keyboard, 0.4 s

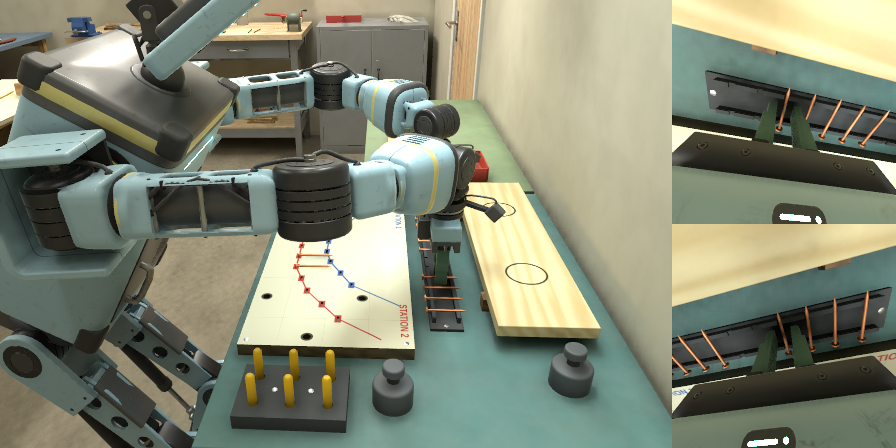R 175 540 861, 0 100 0, -8 0 -100, 21. L 193 539 1098, -1 100 1, -8 1 -100, 21. Base. Camera 1406, -1 45 89, 100 2 0

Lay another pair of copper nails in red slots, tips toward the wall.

R> x21 L> w1 x21
